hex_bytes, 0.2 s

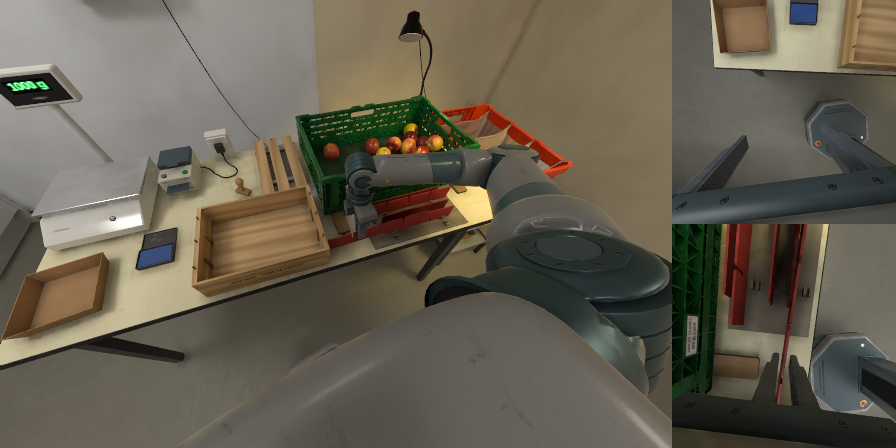R 83 617 416, 9 100 0, 28 -3 -96, 18. L -540 332 -28, 0 100 0, 88 0 48, 128. Base. Head -29 54. Camera 681, 0 81 59, 100 0 0

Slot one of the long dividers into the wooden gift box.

7FC7F980C800800800DBF800800800800800800000800800800800800
